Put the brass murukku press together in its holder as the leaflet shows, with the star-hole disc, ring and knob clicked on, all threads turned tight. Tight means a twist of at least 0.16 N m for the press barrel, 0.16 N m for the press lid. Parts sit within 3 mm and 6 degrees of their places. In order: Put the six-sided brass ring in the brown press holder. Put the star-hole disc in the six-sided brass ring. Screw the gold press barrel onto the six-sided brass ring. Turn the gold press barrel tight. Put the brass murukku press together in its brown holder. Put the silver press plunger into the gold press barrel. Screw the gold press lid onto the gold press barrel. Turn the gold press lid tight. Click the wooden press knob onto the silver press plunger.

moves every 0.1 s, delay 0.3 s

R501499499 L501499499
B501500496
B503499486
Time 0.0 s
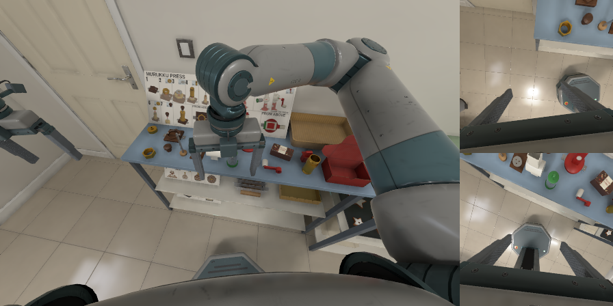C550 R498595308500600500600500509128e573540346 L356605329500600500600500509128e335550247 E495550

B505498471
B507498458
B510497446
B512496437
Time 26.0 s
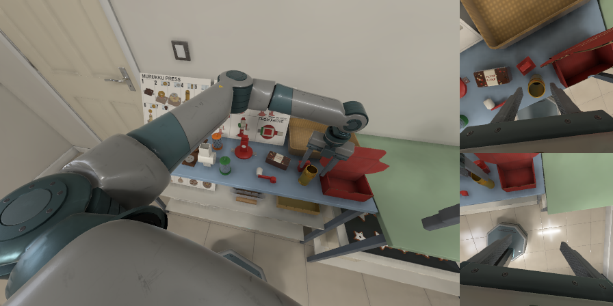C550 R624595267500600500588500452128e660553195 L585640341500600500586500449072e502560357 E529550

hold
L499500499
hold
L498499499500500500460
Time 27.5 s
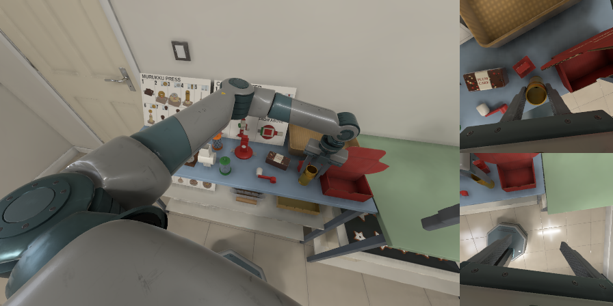C550 R624595267500600500588500452128e660553195 L585647341500600500586500449050e503565356 E529550

L498452500500493500500
L496435500500489500500
L494421501500484500500e496456503
L490415502500481500500e492450503
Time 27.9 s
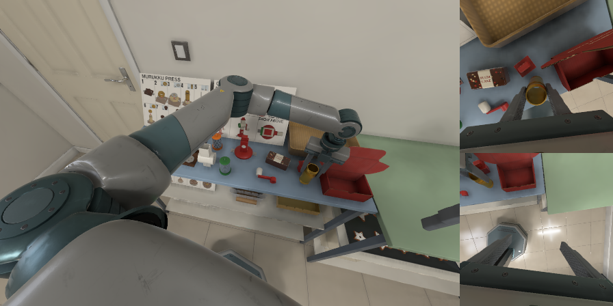C550 R624595267500600500588500452128e660553195 L585642341500600500587500451050e502563356 E529550

L484414505500479500500e488449503
L475419509500477500500e479452505
L456438516500475500500e461464513
L438460523500474500500e444475519
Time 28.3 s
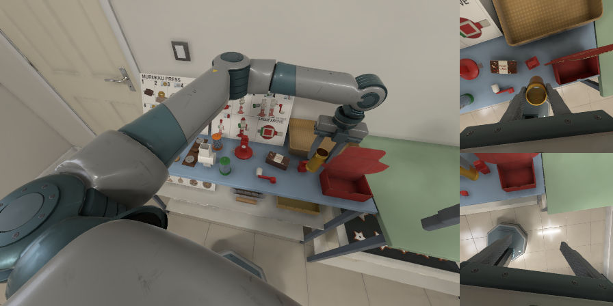C550 R624595267500600500588500452128e660553195 L583616341500600500595500469050e500549358 E529550

L424480529500472500500
L417492531499471501500
L416497532499470501500
L416499531499469501500
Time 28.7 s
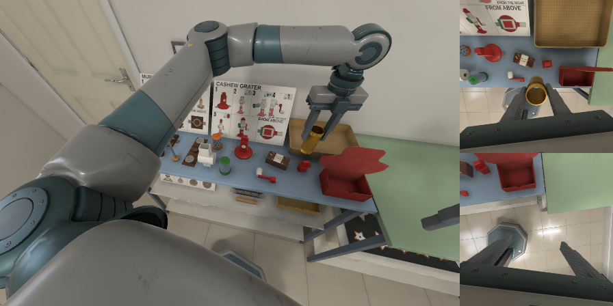C550 R624595267500600500588500452128e660553195 L567596347501600501600499499050e486535362 E529550

L417499531500468501500e418501506
L416499531500467501500e418501500
L416499531500467500500e417502494
L416499531499467500500e418505489
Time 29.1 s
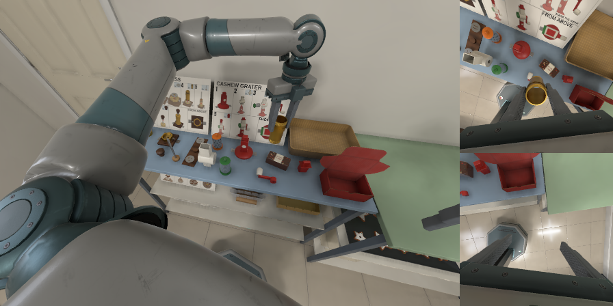C550 R624595267500600500588500452128e660553194 L539595358501600500594499535050e458534368 E529550

L416500531499467500500
L416499531500466501500
L417499531500467501500
L417498531500467501500
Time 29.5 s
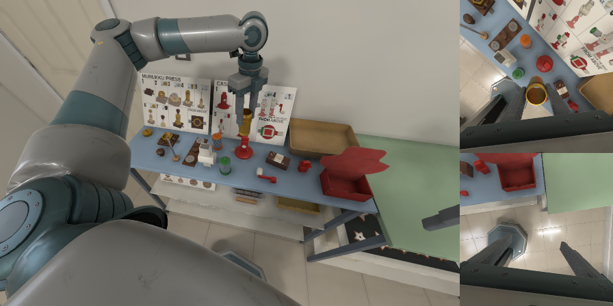C550 R624595267500600500588500452128e661553194 L511595370501600500573499569050e429535367 E529550

L418499531500468500500e439510471
L417499531500468501500e443510469
L417500531500469501500e450510469
L418502531500470501500e456512470
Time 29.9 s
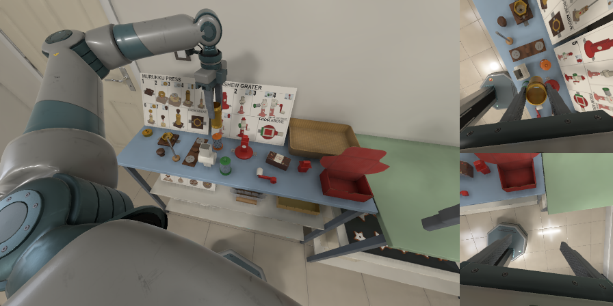C550 R624595267500600500588500452128e661553194 L482595381501600500539500592050e403539359 E529550

L419506530500471501500e460512470
L420512530501472501500
L422522529501473501500
L425532528501475501500
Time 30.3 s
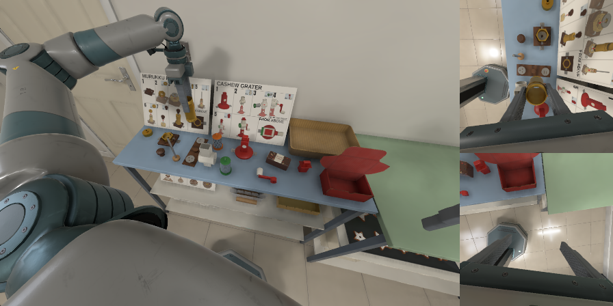C550 R624595267500600500588500452128e661553194 L453596392501600500503500600050e384543348 E529550

L433545525500477500500
L443556522500479500500
L458564516501481501500
L472566510501484501500
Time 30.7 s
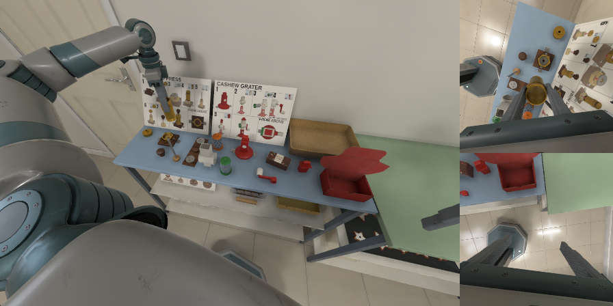C550 R624595267500600500588500452128e661553194 L426605402501600500470500596050e373548338 E529550

L485556505501489501500
L493542502501493500500
L499523500501496500500
L501509499
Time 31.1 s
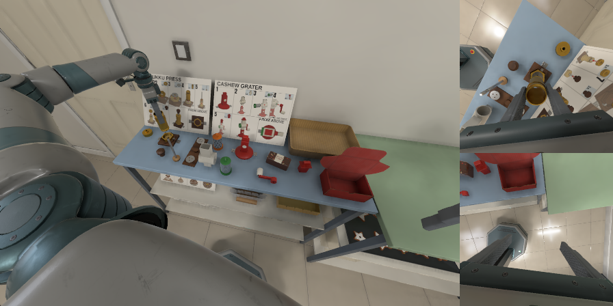C550 R624595267500600500588500452128e661553194 L412627408501600499450501586050e369553334 E529550

hold
hold
hold
hold
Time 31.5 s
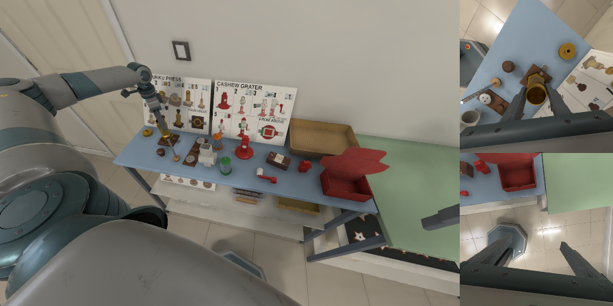C550 R624595267500600500588500452128e661553194 L410636408501600500445500584050e369556335 E529550

hold
L502497498
hold
L502497498
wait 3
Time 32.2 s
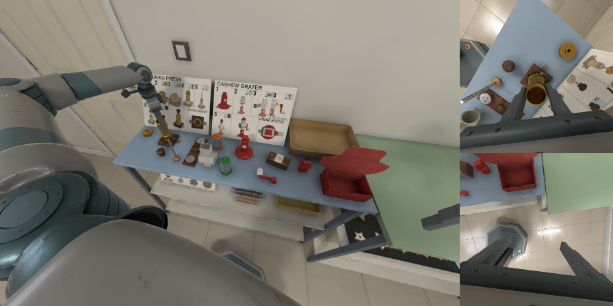C550 R624595267500600500588500452128e661553194 L411636408501600500445500584050e369556335 E529550

L501500499500497501500e503497504
L501503499500495501500e503498505
L501506499500495501500
L500508498
L500507499
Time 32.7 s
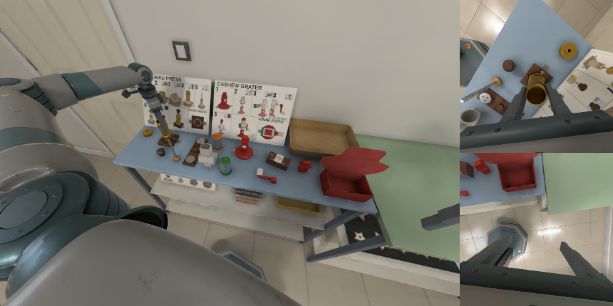C550 R624595267500600500588500452128e661553194 L411637408500600500444500583050e369556335 E529550

L500507499
L500504499
hold
hold
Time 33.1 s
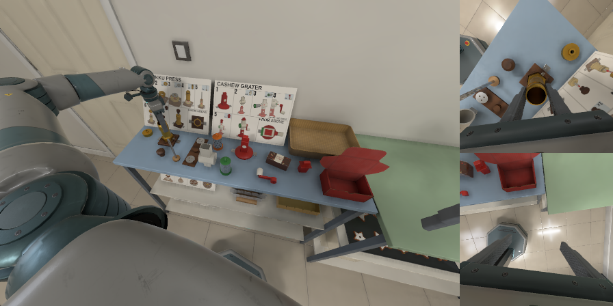C550 R624595267500600500588500452128e661553194 L411640408500600500441500581050e370556336 E529550

L500499499500523500500
L500499499500547500500
L500499499500564500500
L500499499500568500500e501499502
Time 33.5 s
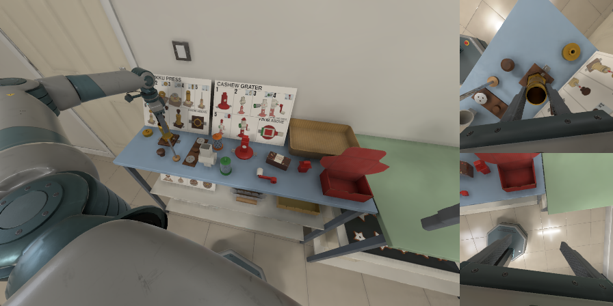C550 R624595267500600500588500452128e661553195 L411641408500600500442500581050e370556336 E529550

L500499499500568500500
L500499499500568500500
L500499499500569500500
L500499499500569500500
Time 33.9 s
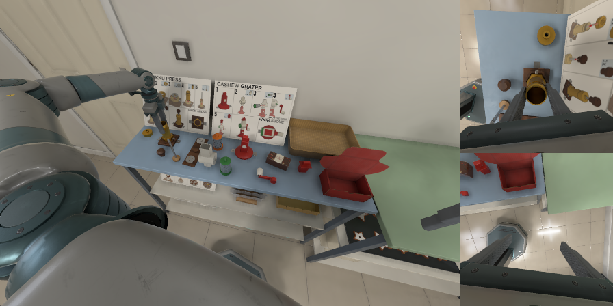C550 R624595267500600500588500452128e661553195 L411641408500600500513500599050e370556336 E529550

L500499499500569500500e501499503
L500499500500568500500
L500499500500569500500
L500499500500569500500
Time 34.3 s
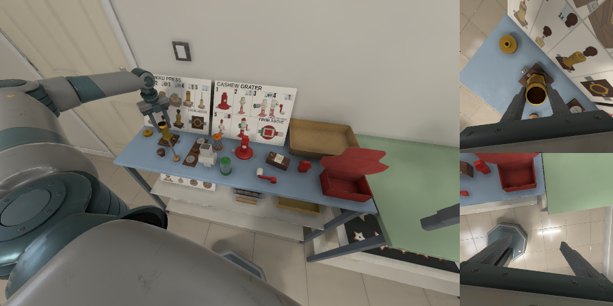C550 R624595267500600500588500452128e661553195 L411641408500600500582500557050e370557336 E529550

L501499500501569500500
L501499500501569500500e501499502
L501499500501569500500
L501499500500569500500
